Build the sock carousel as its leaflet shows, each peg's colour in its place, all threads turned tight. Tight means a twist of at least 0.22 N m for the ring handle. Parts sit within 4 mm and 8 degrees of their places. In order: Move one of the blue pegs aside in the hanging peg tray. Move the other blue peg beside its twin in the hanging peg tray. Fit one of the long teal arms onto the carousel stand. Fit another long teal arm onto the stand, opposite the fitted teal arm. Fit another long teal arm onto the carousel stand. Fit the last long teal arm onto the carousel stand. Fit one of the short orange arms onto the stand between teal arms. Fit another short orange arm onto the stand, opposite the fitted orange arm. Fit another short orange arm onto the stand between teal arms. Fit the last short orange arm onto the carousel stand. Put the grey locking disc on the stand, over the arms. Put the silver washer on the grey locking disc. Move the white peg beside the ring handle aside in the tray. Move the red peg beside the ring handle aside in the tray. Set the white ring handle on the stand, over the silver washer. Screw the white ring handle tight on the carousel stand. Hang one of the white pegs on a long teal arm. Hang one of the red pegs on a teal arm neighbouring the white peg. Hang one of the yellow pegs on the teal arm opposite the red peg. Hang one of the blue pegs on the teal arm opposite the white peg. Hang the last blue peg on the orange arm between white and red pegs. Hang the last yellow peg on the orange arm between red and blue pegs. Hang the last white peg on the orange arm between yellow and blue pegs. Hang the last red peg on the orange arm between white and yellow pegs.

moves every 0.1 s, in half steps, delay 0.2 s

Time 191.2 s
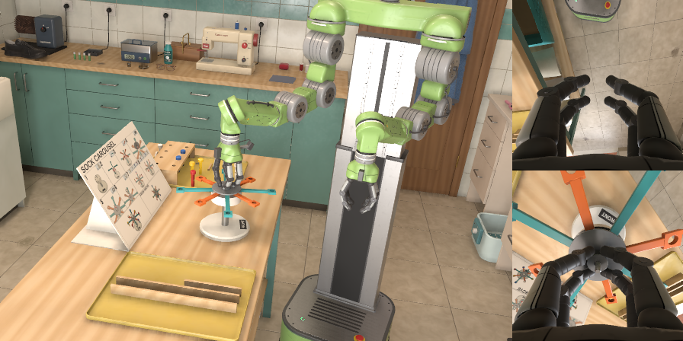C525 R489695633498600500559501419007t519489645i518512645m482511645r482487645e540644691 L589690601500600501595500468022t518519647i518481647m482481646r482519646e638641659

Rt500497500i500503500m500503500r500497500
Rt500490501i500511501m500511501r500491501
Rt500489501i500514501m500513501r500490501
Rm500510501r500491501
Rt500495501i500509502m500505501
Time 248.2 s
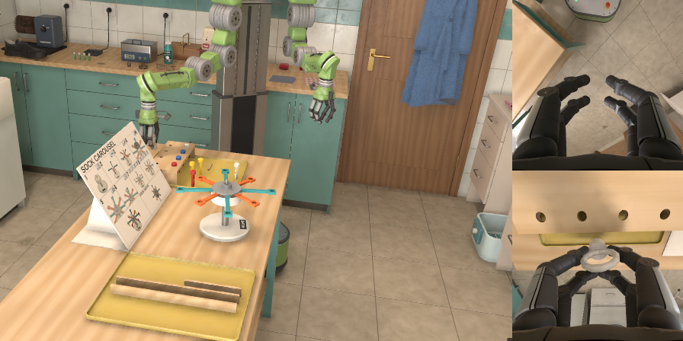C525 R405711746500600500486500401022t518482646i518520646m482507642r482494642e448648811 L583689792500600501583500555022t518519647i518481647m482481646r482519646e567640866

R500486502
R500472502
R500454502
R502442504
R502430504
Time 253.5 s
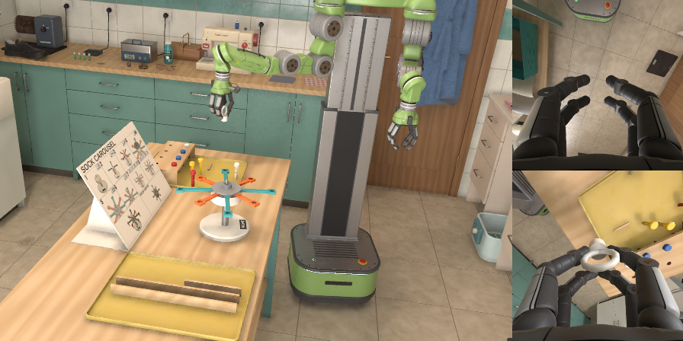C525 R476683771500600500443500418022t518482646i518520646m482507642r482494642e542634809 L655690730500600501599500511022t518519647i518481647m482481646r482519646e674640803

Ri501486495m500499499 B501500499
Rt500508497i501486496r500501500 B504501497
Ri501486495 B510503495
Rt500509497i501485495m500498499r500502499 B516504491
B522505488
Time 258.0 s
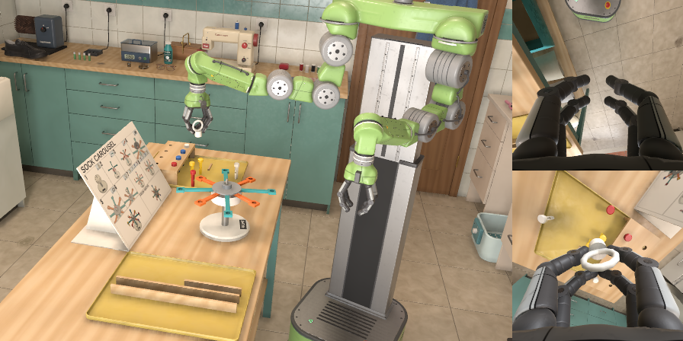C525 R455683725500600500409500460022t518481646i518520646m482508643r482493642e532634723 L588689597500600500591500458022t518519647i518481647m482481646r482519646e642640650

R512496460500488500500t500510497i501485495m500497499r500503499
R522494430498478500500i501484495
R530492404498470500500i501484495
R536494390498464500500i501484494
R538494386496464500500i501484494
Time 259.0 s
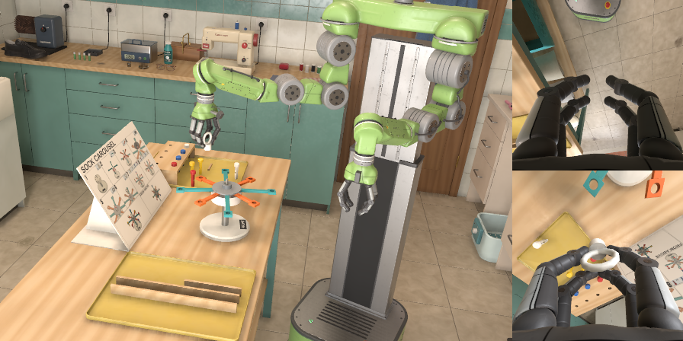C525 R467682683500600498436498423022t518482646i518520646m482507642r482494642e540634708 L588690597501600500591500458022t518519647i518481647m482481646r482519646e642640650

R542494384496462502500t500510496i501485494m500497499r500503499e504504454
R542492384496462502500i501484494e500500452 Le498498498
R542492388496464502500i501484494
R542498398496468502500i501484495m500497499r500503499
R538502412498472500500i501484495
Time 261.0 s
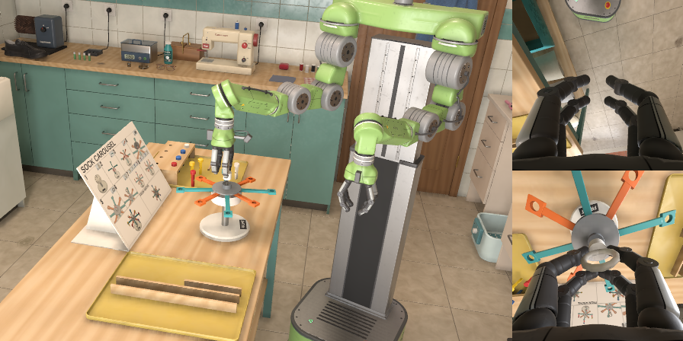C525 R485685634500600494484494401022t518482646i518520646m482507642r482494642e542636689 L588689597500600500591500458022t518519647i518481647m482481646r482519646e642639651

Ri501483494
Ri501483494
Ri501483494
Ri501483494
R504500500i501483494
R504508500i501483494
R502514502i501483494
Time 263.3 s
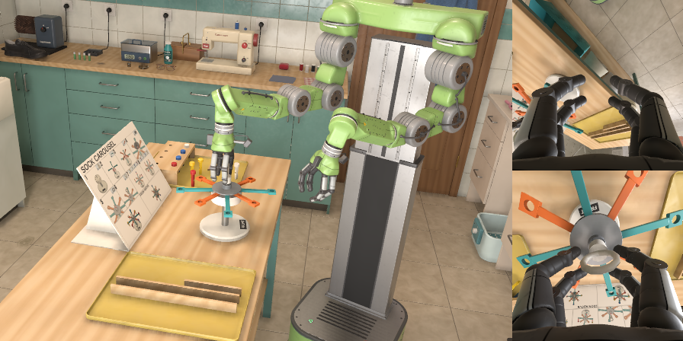C525 R485688634500600494484494401053t518465646i518535647m482531646r482469646e542638689 L552690620469595507547521414035t518525647i518474647m482475646r482526646e636646655

R502490500m500503500 L422502566486542530500
R502484502t500499500 L440510556488534526500
R504478502r500499500 L456514542490524522500
R504472500 L478516524494514514500
R504468500 L494512508
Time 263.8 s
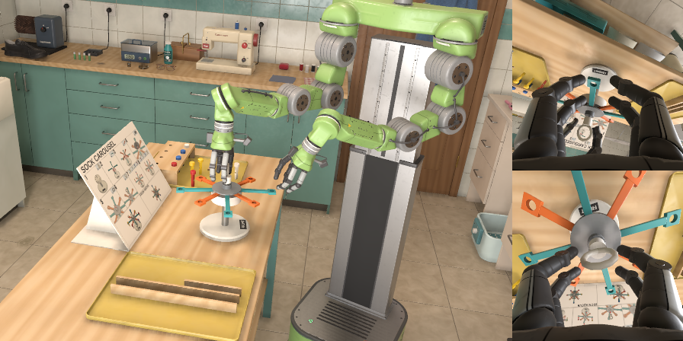C525 R484685634499600494484494401056t518464646i518536646m482536646r482464647e542636689 L532692635451587511511518402035t518525647i518474647m482475646r482526646e633653659

R504464500 L502506502
R504458500 L502502500500500502500
R502456502
R502458502
R504468502 L504498502
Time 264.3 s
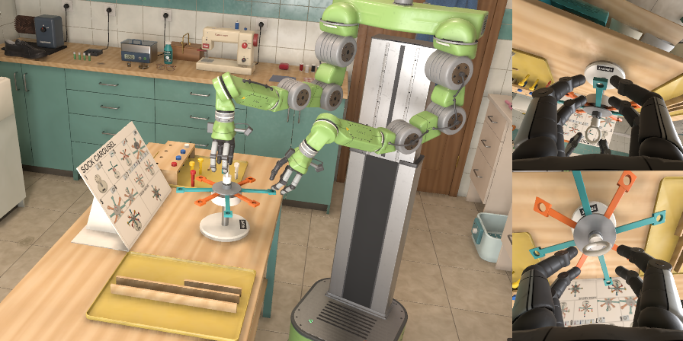C525 R485676634499600494484494401057t518464646i518536646m482536646r482463647e541631688 L531694636449585511508517402035t518525647i518474647m482475646r482526646e633654659

R504478502 Le490530494
hold
R502496500 Le490524494
hold
hold
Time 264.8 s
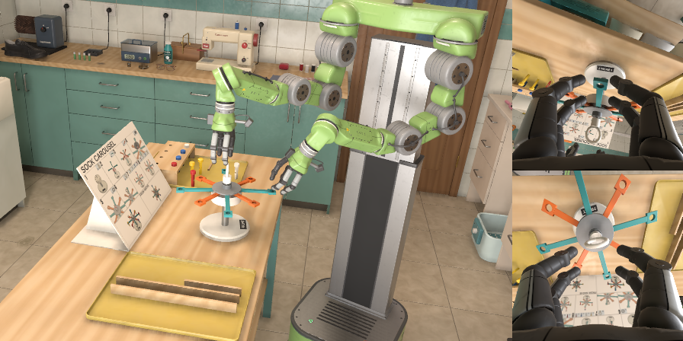C525 R485671634500600494484494401057t518464646i518536646m482536646r482463647e541628688 L531694636449585511508518402035t518525647i518474647m482475646r482526646e633655659

R514500500504500500500t500503500i500497500m500497500r500503500 L502502502e502488500
R522500496506500500500t500504500i500495500m500495500r500505500 L502506502e500490500
R526500494508500500500t500504500 L504512502
R526504494508492500500t500504500i500495500m500495500r500505500 L504520504
R516500496506458500500t500504500i500495500m500496500r500505500 L502520502
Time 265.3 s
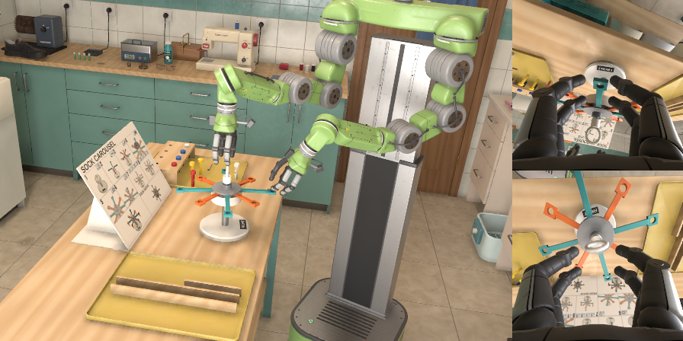C525 R488672633500600498484498401050t518467646i518533647m482533646r482467647e542626687 L531696637449585511508518402035t518525647i518474647m482475646r482526646e634654659

R508500500502420500500t500504500i500495500m500496500r500505500 L502522502
R504498500500400500500t500504500i500495500m500496500r500505500 L502520502
R502498502500396500500t500504500i500495500m500496500r500505500 L502516502
R504496502500394500500t500504500i500495500m500496500r500505500 L504512502
R504498502500396500500t500504500i500495500m500496500r500505500e496504494 L504508500
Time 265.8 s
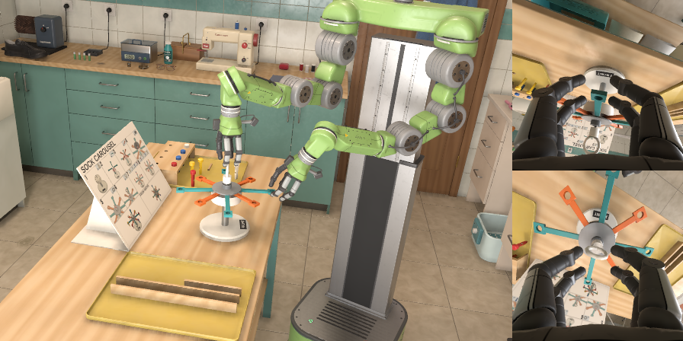C525 R489672633500600500550500413037t518473646i518526647m482527646r482474647e542629686 L531701637449585511508517402035t518525647i518474647m482475646r482526646e634656660

R504498500500398500500t500504500i500495500m500496500r500505500e498498496 L504504500
R504498500500396500500t500504500i500495500m500496500r500505500e498498496
R504498502500396500500t500504500i500495500m500496500r500505500e498500496
R502498502500396500500t500504500i500495500m500496500r500505500e500500498
R502498502500396500500t500504500i500495500m500496500r500505500e500500498
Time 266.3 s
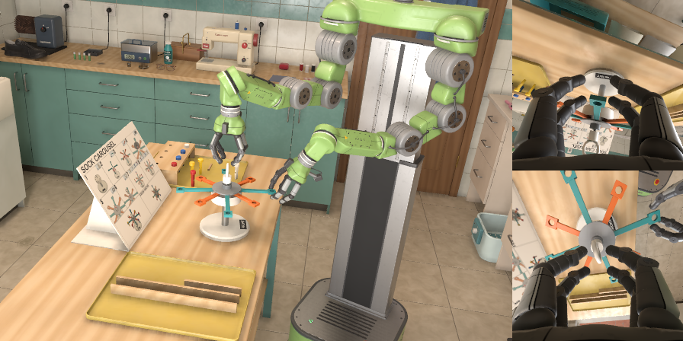C525 R489672633501600500600499490023t518479646i518519647m482521646r482481647e542630685 L531702637449585511508518402035t518525647i518474647m482475646r482526646e634656660

R504498502500396500500t500504500i500495500m500496500r500505500e500500498
R504496500500396500500t500504500i500495500m500496500r500505500e500500498
R504498500498396500500t500504501i500495500m500496501r500505500e500500498
R504498500498396500500t500504501i500495500m500496501r500505500
R504498502500404502500t500504500i500495500m500495500r500505500
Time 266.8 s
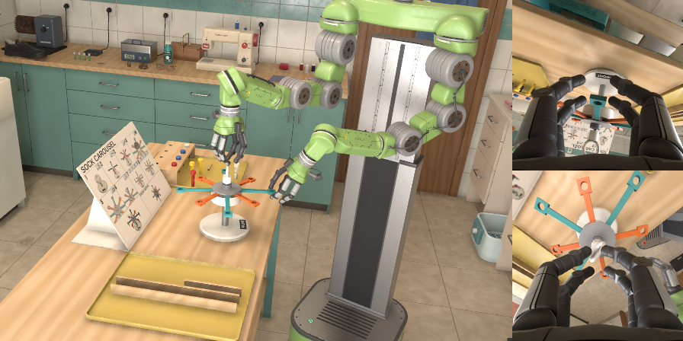C525 R489672633501600500565499576010t518485646i518511647m482516646r482488647e542630685 L531702637449585511508517402035t518525647i518474647m482475646r482526646e634656660

R502498502500438502500t500506500i500495500m500494500r500505500
Rt500506500i500495500m500494500r500505500
R504498500500496500500t500505500m500494500
Rt500505500m500494500
R504500502t500510495i500485493m500486493r500514493 Lt500497500i500503500m500502500r500498500
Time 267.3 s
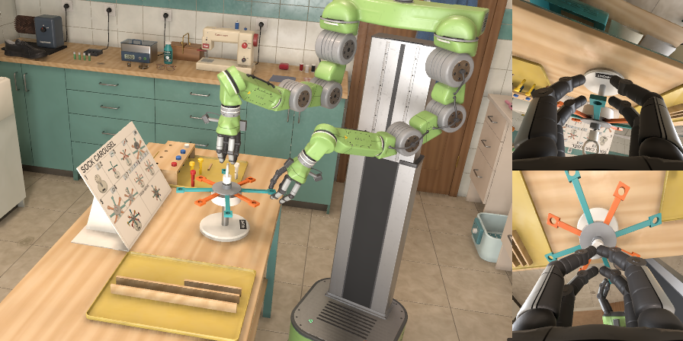C525 R489672633500600500524500597000t518492647i518506647m482509647r482494647e542632685 L531702637449585511508517402035t518525647i518474647m482475646r482526646e634656660

R502516504t500505498i500492497m500493497r500507497 Lt500496499i500505499m500504499r500496499
R502532504i500494497m500495497r500505497 Lt500486495i500520493m500519494r500480494
R504536502t500505498i500493497m500494497r500506497 Lt500499500i500502500m500502500r500497500
R502528502500508500500t500505498i500494497m500494497 Lt500491497i500513496m500512496r500488496
R504514500500544500500t500504498 Lt500506503i500492503m500497502r500503502
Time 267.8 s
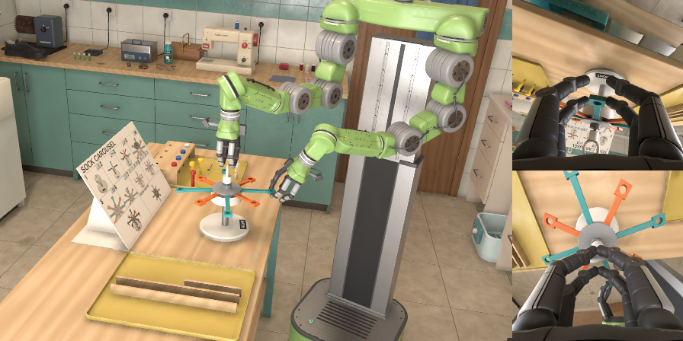C525 R489677633500600500524500597000t518493647i518506647m482507647r482495647e542636685 L531702637449585511508517402013t518516644i518487643m482481645r482519645e634656660

R504504500500584502500m500495498r500506498 Lm500497502
R504498500500604502500i500494497r500505498 Li500491503m500496502r500504502
R504498502500608500500 Lm500498501r500502501
R504498502498608500500 Lt500501500m500500499r500500499
R504498502500608500500i500495498 Lm500501500r500499500
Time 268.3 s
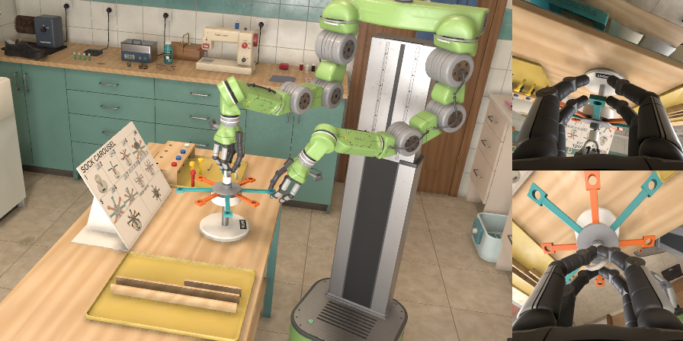C525 R489680633500600500581500558000t518493647i518505647m482507647r482495647e543633686 L531702637449585511508517402026t518521647i518479646m482477647r482523647e634656660

R504498500500608500500t500503498
R502498500500608500500m500495498
R502498502500608500500i500496498e500488500
R504496502500608500500e498498498
R504498500500608500500m500496498r500504498
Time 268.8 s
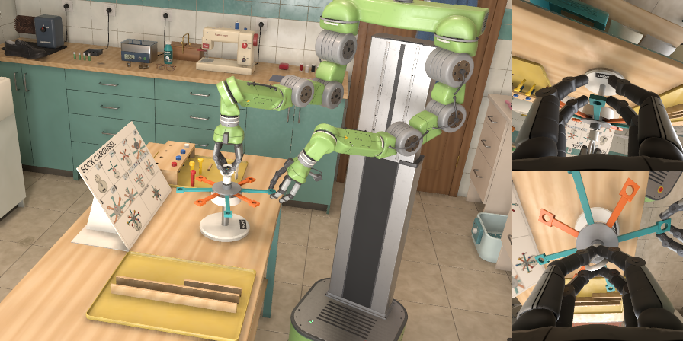C525 R489680633500600500593500464000t518493647i518505647m482507647r482495647e543628687 L531702637449585511508517402027t518522647i518479647m482478647r482522647e634656660

R502498500500608500500e498502498 Le498498498
R504498502500608500500i500496498
R504498502500608500500e498504498 Le498498498
R504498502500608500500r500504498e498502496
R502498502500608500500t500503498e498500496
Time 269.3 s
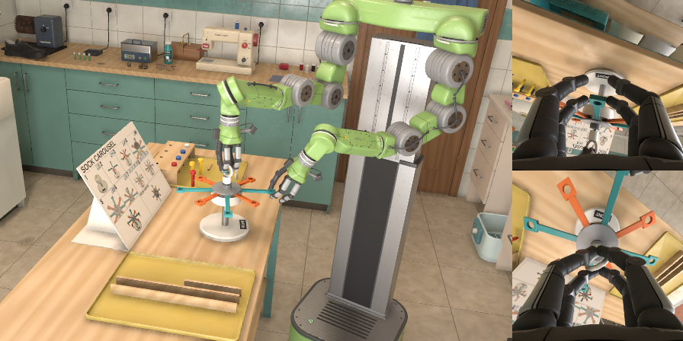C525 R489680633500600500521500402000t518493646i518506647m482508647r482495646e544628687 L531702637449585511508517402027t518522647i518479647m482478647r482522647e634656660

R504498502500608500500i500496498e498500496
R504498502500610500500e498500496
R504498500500608500500r500503498e498500496
R502496500500608500500t500502499m500496498e498500496
R504498502500608502500e498500498
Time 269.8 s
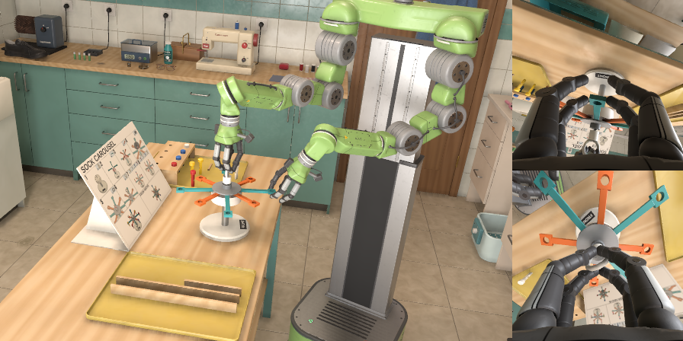C525 R489680633500600500430500429000t518493646i518506646m482508647r482495646e543628687 L531702637449585511508517402027t518522647i518479647m482478647r482522647e634655660

R504498502500610502500e500504498 Le498496498
R504498502500608500500
R504498500500608500500
R504498500500608500500
R504498502500608500500
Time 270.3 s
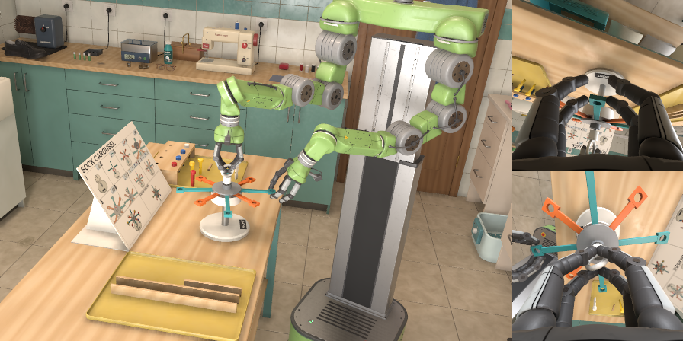C525 R489680633500600500402500520000t518493646i518505646m482508646r482495646e544626687 L531702637449585511508518402027t518522647i518479647m482478647r482522647e634655660

R504498502500608500500
R504492500500602502500e500484498 Le496510498
R504470500500564502500
R504450502500516500500i500497498m500497498
R504460502500458500500
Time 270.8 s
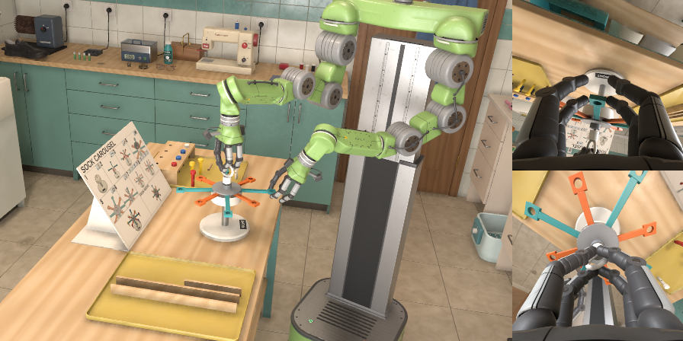C525 R489678633500600500451500587000t518492646i518505646m482508646r482495646e544621687 L531702637449585511508517402027t518522647i518479647m482478647r482522647e634657660

R502484502500412500500
R502498502500390500500i500497499
R502498500500386500500
R504500500500386500500
R504498500500386500500
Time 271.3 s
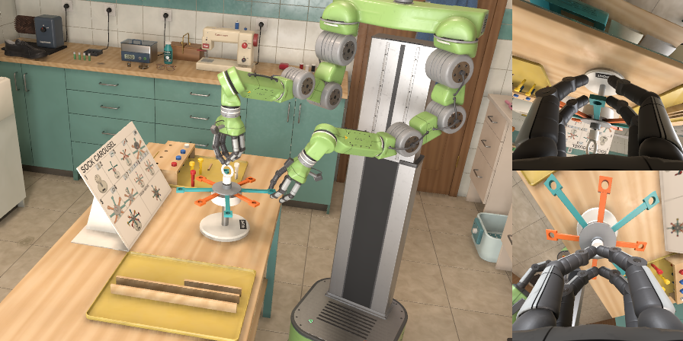C525 R489673633500600500406500533000t518493646i518506646m482508646r482495646e543623687 L531702637449585511508517402027t518522647i518479647m482478647r482522647e634656660

R504498502500386500500
R504498502500386500500
R502498502500386500500
R502498502500388500500
R504498500500386500500
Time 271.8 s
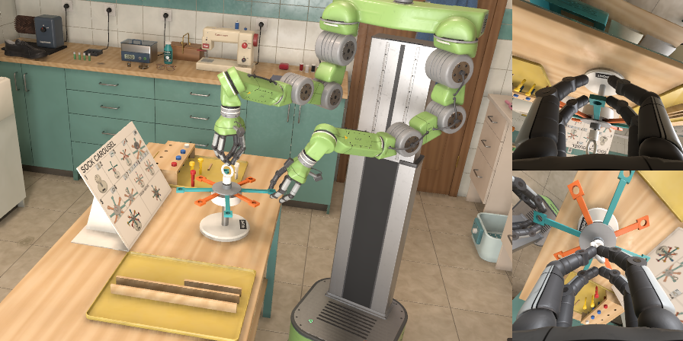C525 R489673633500600500424500435000t518493646i518506646m482508646r482495646e543627686 L531702637449585511508517402027t518522647i518479647m482478647r482522647e634656660

R504498500500386500500
R504498500500386500500e496504498
R502498502500388500500
R504498502500388500500e498502496
R504502502500394500500i500496499e500500496
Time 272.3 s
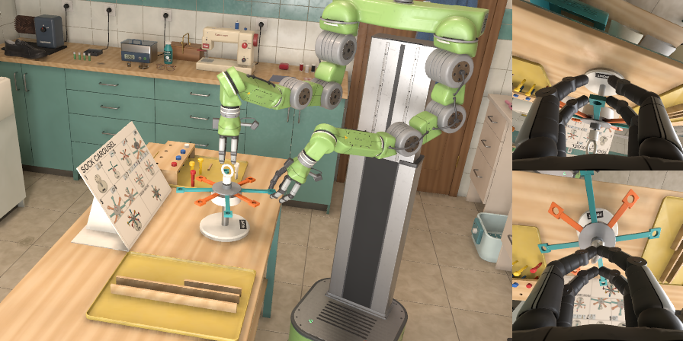C525 R489673633500600500517500402000t518493646i518506646m482508646r482495646e542630686 L531702637449585511508518402027t518522647i518479647m482478647r482522647e634656660

R504512500500432500500
R502526500500474502500t500503499
R502530502
R504528502500508500500
R504516502500546500500i500496498
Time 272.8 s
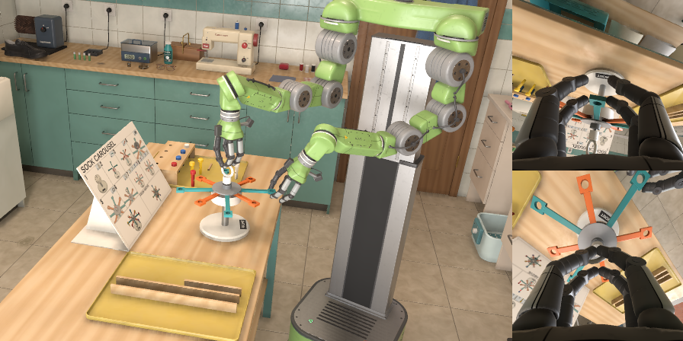C525 R489677633500600500563500423000t518493646i518506646m482508646r482495646e542634686 L531702637449585511508517402027t518522647i518479647m482478647r482522647e634655660

R504504500500588500500
R504498500500610502500
R504498502500614502500
R504498502500614500500e502486502
R502498502498614500500
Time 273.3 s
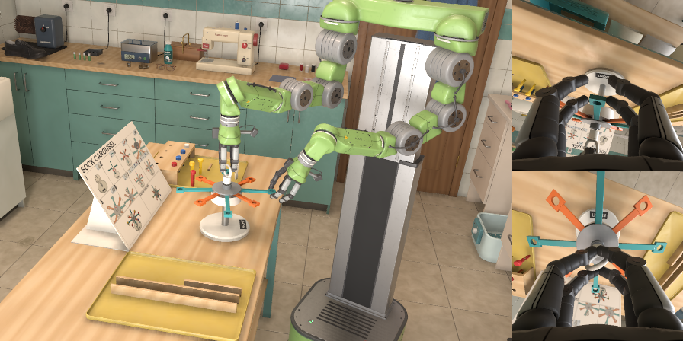C525 R489680633500600500495500400000t518493646i518505646m482508646r482495646e543630687 L531702637449585511508517402027t518522647i518479647m482478647r482522647e634655660

R502498500500614500500e500490500
R504496500500614500500t500502499i500497499
R504496502500614500500e500496498
R504498502500614502500e500502500
R504498502500614502500r500502499e498504498
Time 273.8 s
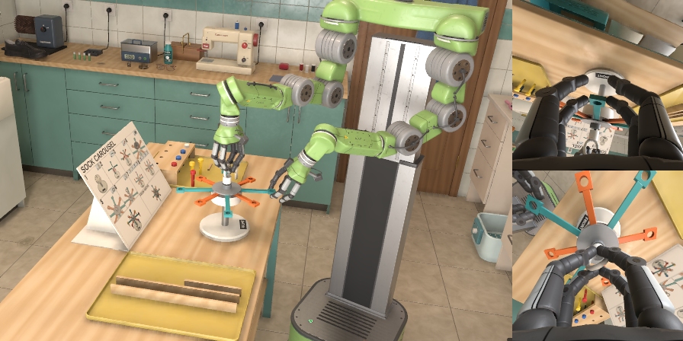C525 R489680633500600500411500454000t518493646i518506646m482508646r482495646e543628687 L531702637449585511508517402027t518522647i518479647m482478647r482522647e634656660

R504498500500614500500e498502498
R504498500500614500500e498500498
R502498502500614500500e498500498
R502498502500614500500e500498498
R504498502500606502500e500500498
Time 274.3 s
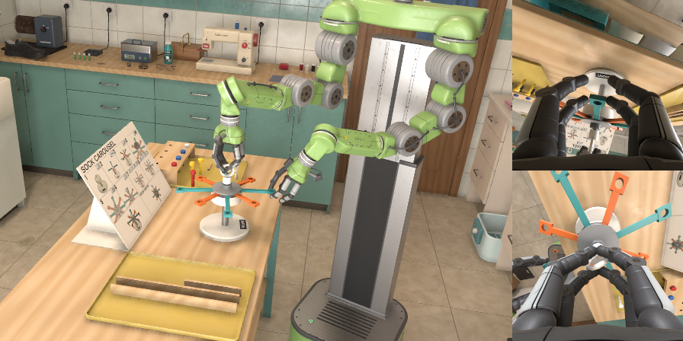C525 R489680633500600500416500554000t518493646i518506646m482508646r482495646e543628687 L531702637449585511508517402027t518522647i518479647m482478647r482522647e634656660

R504498500500568502500
R504498500500526500500
Rr500503499
hold
hold
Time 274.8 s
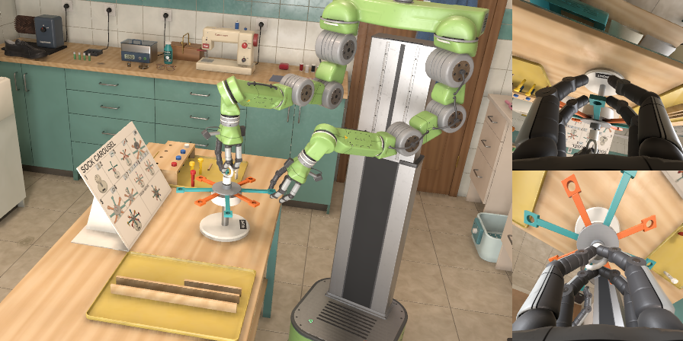C525 R489680633500600500453500588000t518492646i518505646m482508646r482495646e543627687 L531702637449585511508517402027t518522647i518479647m482478647r482522647e634656660

hold
R504498502
R506498502
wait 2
R504472502
R504452502500492500500
R502458502500454502500
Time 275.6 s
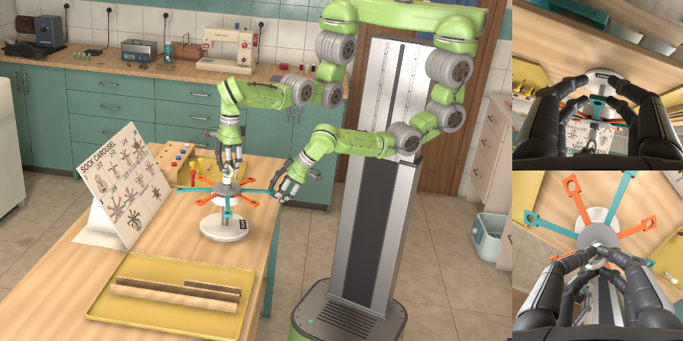C525 R489679633500600500453500588000t518492646i518506646m482508646r482495646e544627687 L531702637449585511508517402027t518522647i518479647m482478647r482522647e634656660

R504486502500412500500m500496499e494514494 Le498498498
R502498500500392500500
R500498500500388500500
R502496500500386500500
R504498502500386500500
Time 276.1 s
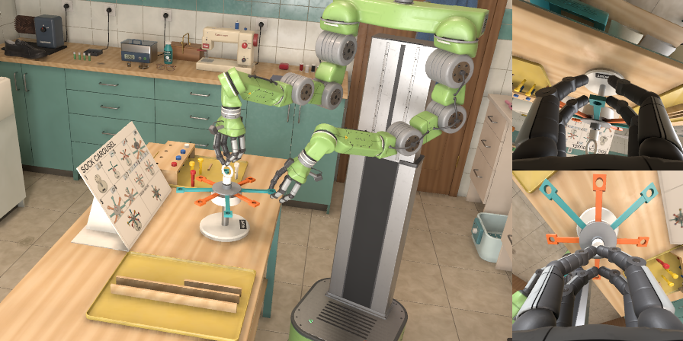C525 R489673633500600500410500543000t518492646i518506646m482508646r482495646e543628686 L531702637449585511508517402027t518522647i518479647m482478647r482522647e634656660

R504498502500386500500
R504498502500386500500e496506498
R504498500500386500500
R504500500500388500500e498500494
R502500500500388500500e498496498 Le496508498
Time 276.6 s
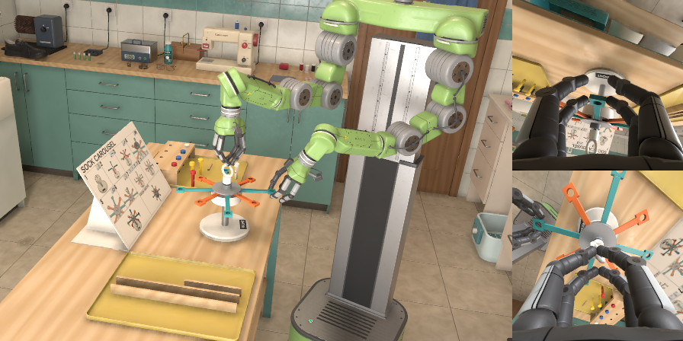C525 R489673633500600500417500443000t518492646i518506646m482508646r482495646e542631686 L531702637449585511508517402027t518522647i518479647m482478647r482522647e634655660

R502498502500386500500
R504498502500384500500i500496498e498500498
R504496500500386500500e498494496
R504498502500386500500e498496496
R504500502500394500500t500503499
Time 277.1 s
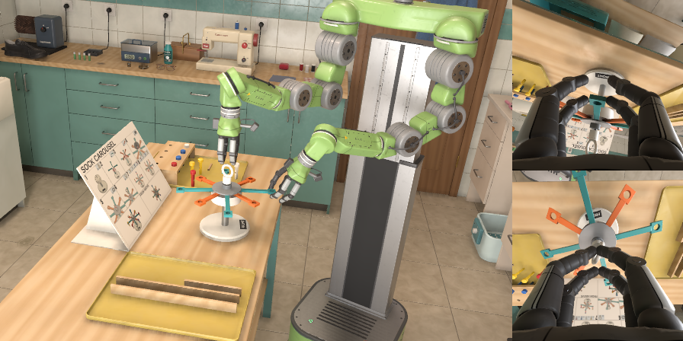C525 R489673633500600500507500400000t518492646i518505646m482508646r482495646e542631686 L531702637449585511508518402027t518522647i518479647m482478647r482522647e634656660

R502512502500432502500
R502526500
R504532500500496500500
R504526500500508500500
R504516502500544500500
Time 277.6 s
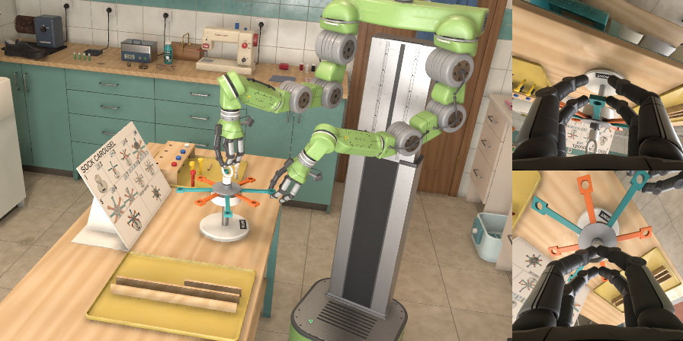C525 R489677633500600500563500423000t518493646i518505646m482508646r482495646e542635686 L531702637449585511508517402027t518522647i518479647m482478647r482522647e634656660

R504504502500584500500
R504498502500604500500i500497499
R504498502500608500500
R504498502500610502500
R504498502500610502500
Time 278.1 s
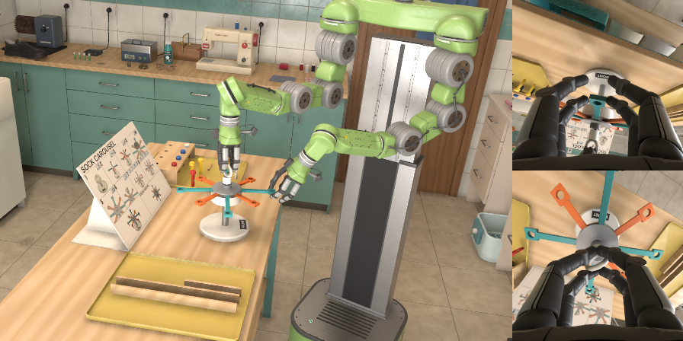C525 R489680633501600500508500400000t518493646i518506646m482508646r482495646e543632687 L531702637449585511508517402027t518522647i518479647m482478647r482522647e634656660

R504498500500608500500e500486500
R504498500500610500500
R504498502500610500500e500494500
R504498502500608502500e500502500
R504498502500608500500e498502498
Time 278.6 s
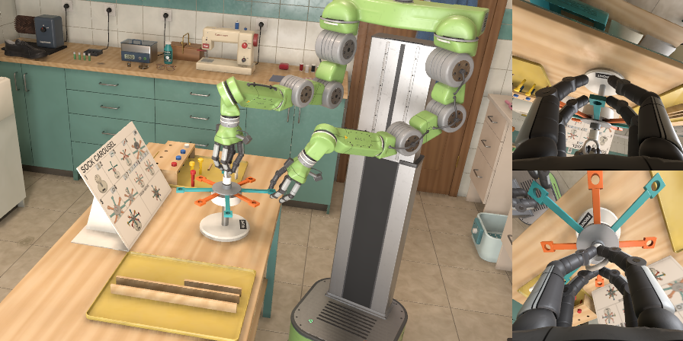C525 R489680633500600500420500440000t518493646i518506646m482508646r482495646e544628687 L531702637449585511508517402027t518522647i518479647m482478647r482522647e634656660

R504496500500610500500e498502498
R502498502500610502500e498500498
R502498502500610502500m500497498e500500498
R504498502500608500500e498502498
R504498502500608500500i500497498e498500498
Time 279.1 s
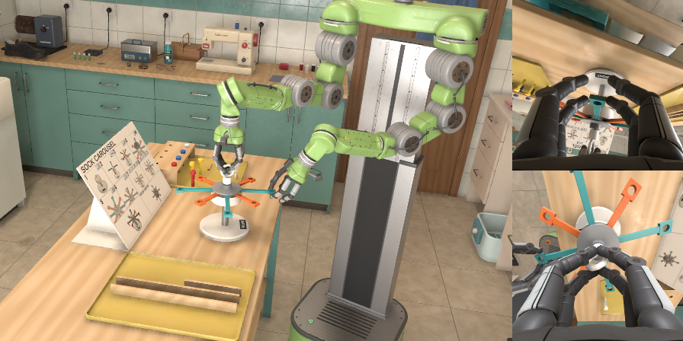C525 R489680633500600500406500534000t518493646i518506646m482508646r482495646e544628687 L531702637449585511508518402027t518522647i518479647m482478647r482522647e634656660

R504498502500608502500
R504492502500602502500e500494498 Le498496498
R504470502500566500500t500502499e496490496
R504450502500516500500e494474496 Le498498498
R504458500500458500500e496480496
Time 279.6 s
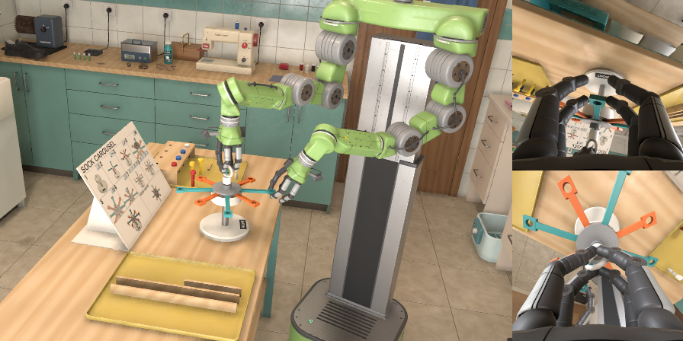C525 R489679633500600500472500596000t518493646i518506646m482508645r482495646e544627687 L531702637449585511508518402027t518522647i518479647m482478647r482522647e634656660

R504486500500412500500e496506494 Le498502498
R502498500500390500500e496516494 Le498498498
R502498500500386500500
R502498502500386500500
R504498502500386500500m500496499
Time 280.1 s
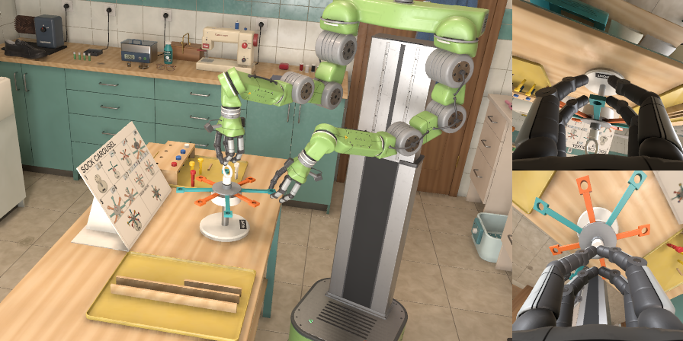C525 R489673633500600500424500565000t518493646i518506646m482508645r482495646e543627686 L531702637449585511508517402027t518522647i518479647m482478647r482522647e634656660

R504498502500386500500
R504498500500386500500
R504498500500386500500e496506498
R502498500500386500500e498496498 Le496504498
R502498502500386500500
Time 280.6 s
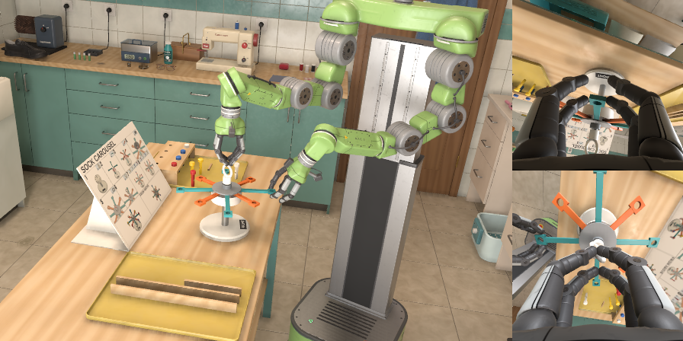C525 R489673633500600500406500466000t518493646i518506646m482508646r482495646e542631686 L531702637449585511508517402027t518522647i518479647m482478647r482522647e634656660

R504498502500388500500e496502498
R504496502500386500500
R504498502500386500500e498500494
R504500500500386500500e498500494
R502500500500394500500e498500496
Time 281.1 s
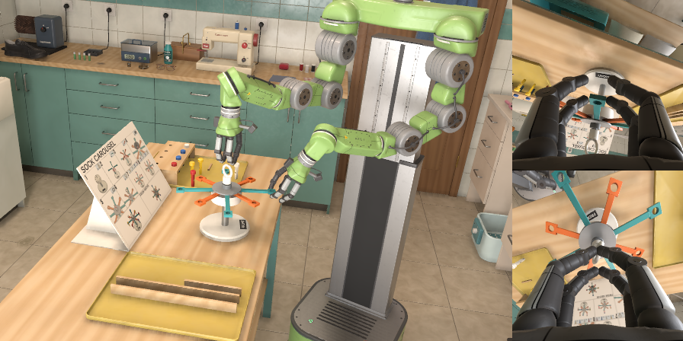C525 R489673633500600500482500402000t518493646i518506646m482508646r482495646e542631686 L531702637449585511508517402027t518522647i518479647m482478647r482522647e634656660

R502512500500432500500
R502526502
R504532502
R504528502500508500500
R504514500500546502500
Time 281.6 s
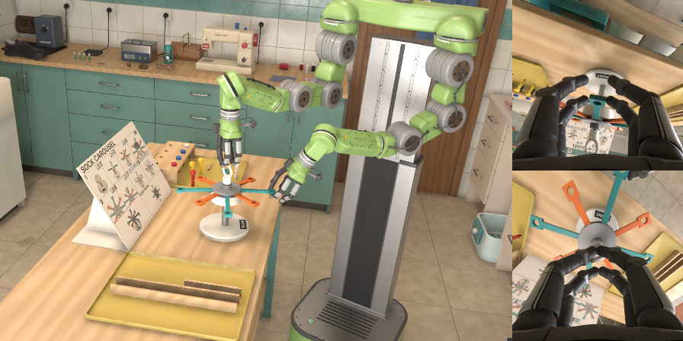C525 R489677633501600500542500409000t518493646i518506646m482508646r482495646e542634686 L531702637449585511508517402027t518522647i518479647m482478647r482522647e634656660

R504504502500588502500
R504498502500610500500
R504498502500614500500
R504498502500614500500
R504498502500614500500e502488500
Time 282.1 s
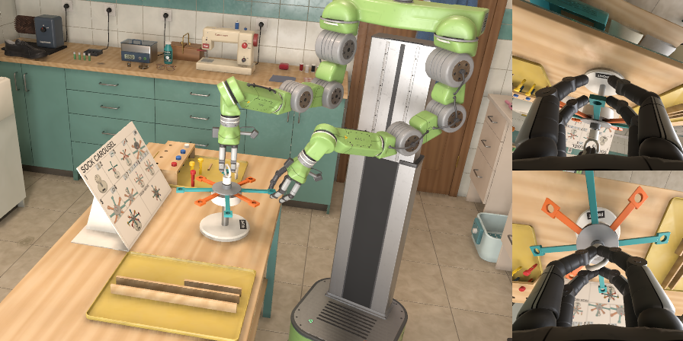C525 R489680633500600500479500402000t518493646i518506646m482508646r482495646e543631687 L531702637449585511508517402027t518522647i518479647m482478647r482522647e634656660

R504498502500612500500
R504498500500614502500e500494498
R504498500500614502500i500496499e500496498
R504498502500614500500e498500498
R504498502500614500500e498500498
